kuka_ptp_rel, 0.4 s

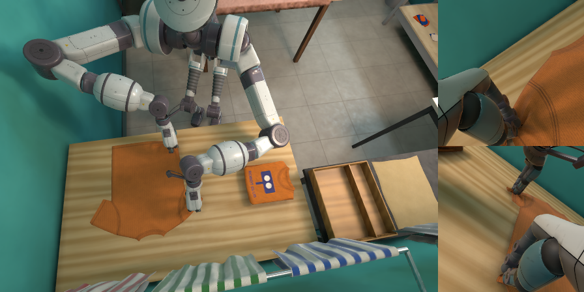R joints -36 143 64 135 50 -63 87, 588 3 803, 0 -1 -100, 92 40 -1, 0, tips 21 48 153, 31 61 155, 6 62 153. L joints 100 39 -60 103 35 -96 72, 844 188 803, 0 0 -100, -91 -40 0, 0, tips 20 -51 153, 31 -60 154, 6 -62 154. Torso joints 269. Base. Camera 885 291 1814, -33 -5 -94, -24 97 3

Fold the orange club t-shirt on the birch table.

R: PTP_REL {A1 2.17, A2 -0.88, A3 0.50, A4 0.24, A5 2.79, A6 0.45, A7 -1.46}
L: PTP_REL {A1 1.16, A2 -0.47, A3 0.81, A4 0.08, A5 0.78, A6 -1.58, A7 -0.59}
L: GRIP(0.4)
